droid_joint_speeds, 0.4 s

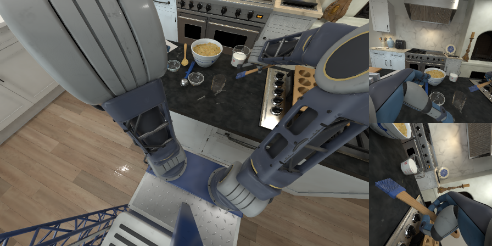R joints 19 25 36 106 -93 39 75, 780 -125 196, 21 -40 -89, 98 2 22, 6, tips 16 26 90, 15 50 92, 6 38 53, -9 36 47. L joints 56 -3 0 129 78 69 -58, 535 278 308, 39 -75 -54, -91 -40 -10, 81, tips 13 10 103, 18 -89 104, 3 -89 105, -11 -90 102. Torso joints 532. Camera 122 26 619, 44 19 -88, 39 -92 0

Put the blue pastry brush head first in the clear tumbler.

[-0.21, -0.04, 0.07, -0.13, 0.05, 0.11, -0.68, 1.00, 0.000, 0.000, 0.000, 0.000, 0.000, 0.000, 0.000, 0.000, 0.000, 0.000, 0.000, 0.000, 0.00, 0.00, 0.00, 0.00, 0.00, 0.00, 0.00, 0.00, 0.000, 0.000, 0.000, 0.000, 0.000, 0.000, 0.000, 0.000, 0.000, 0.000, 0.000, 0.000, 0.000]
